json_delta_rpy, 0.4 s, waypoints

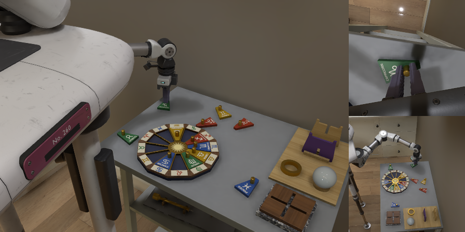R 810 -39 902, 0 0 -100, 99 13 0, 12. Base. Camera -270 -455 1609, 78 27 -57, 34 -94 1

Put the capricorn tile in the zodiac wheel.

{"arm": {"position": {"x": -0.3, "y": -1.0, "z": 27.9}, "rotation": {"roll": -0.1, "pitch": 0.0, "yaw": -0.5}, "grip": 0.00}}
